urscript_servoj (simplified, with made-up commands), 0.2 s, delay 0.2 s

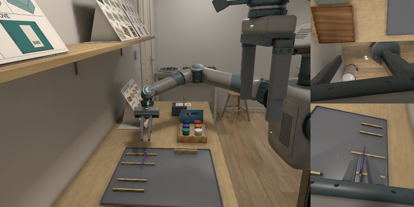R joints 102 49 -112 85 -40 55 -71, 679 -212 113, 5 69 -72, 100 -6 1, 25. L joints 165 55 -122 100 134 -115 42, 396 395 476, 0 0 -100, 0 -100 0, 128. Torso joints 605. Base. Camera 594 861 627, 3 -95 -30, -100 -2 -4
right: servoj([1.7755, 0.8594, -1.9564, 1.4860, -0.6928, 0.9663, -1.2364])
right: rq_move(205)
left: servoj([2.8723, 0.9679, -2.1360, 1.7395, 2.3377, -2.0123, 0.7414])
left: rq_move(0)
set_torso([0.605])
set_base([0.000, 0.000, 0.0000])

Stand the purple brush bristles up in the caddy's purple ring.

right: servoj([1.6936, 0.8399, -1.9535, 1.4582, -0.6745, 0.9038, -1.2770])
left: servoj([2.8730, 0.9671, -2.1357, 1.7374, 2.3387, -2.0140, 0.7409])
set_base([0.000, 0.000, -0.0001])
